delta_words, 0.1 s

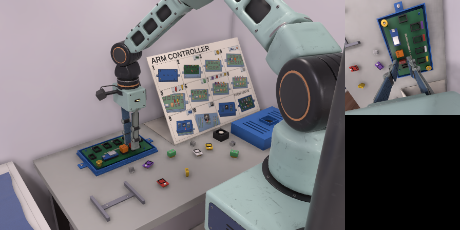R -134 548 918, -2 100 -1, -59 0 81, 30. Base. Camera 598, -1 45 89, 100 1 0

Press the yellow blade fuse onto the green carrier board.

R down 1 B500500500
